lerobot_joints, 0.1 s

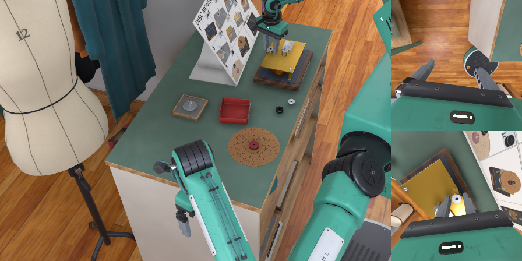R joints 115 50 -123 100 -76 75 141, 593 -309 89, -1 0 -100, 99 -13 -1, 31. L joints -51 84 79 125 104 -115 33, 348 488 224, 0 0 -100, 0 -100 0, 110. Torso joints 608. Base. Camera -75 965 1209, 44 -52 -73, -82 -57 -9
{"right_j1.pos": 115.3, "right_j2.pos": 49.8, "right_j3.pos": -123.2, "right_j4.pos": 100.4, "right_j5.pos": -75.9, "right_j6.pos": 74.5, "right_j7.pos": 141.5, "right_grip.pos": 28, "left_j1.pos": -50.6, "left_j2.pos": 83.9, "left_j3.pos": 79.4, "left_j4.pos": 125.1, "left_j5.pos": 104.1, "left_j6.pos": -115.4, "left_j7.pos": 32.6, "left_grip.pos": 100, "t1.pos": 607.6, "forward.pos": 0.0, "left.pos": 0.0, "turn_left.pos": 0.0}

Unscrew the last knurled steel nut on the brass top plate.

{"right_j1.pos": 116.2, "right_j2.pos": 49.4, "right_j3.pos": -124.6, "right_j4.pos": 100.3, "right_j5.pos": -75.1, "right_j6.pos": 73.8, "right_j7.pos": 151.5, "right_grip.pos": 28, "left_j1.pos": -50.6, "left_j2.pos": 83.9, "left_j3.pos": 79.4, "left_j4.pos": 125.1, "left_j5.pos": 104.2, "left_j6.pos": -115.4, "left_j7.pos": 32.6, "left_grip.pos": 100, "t1.pos": 607.4, "forward.pos": 0.1, "left.pos": 0.1, "turn_left.pos": 0.0}
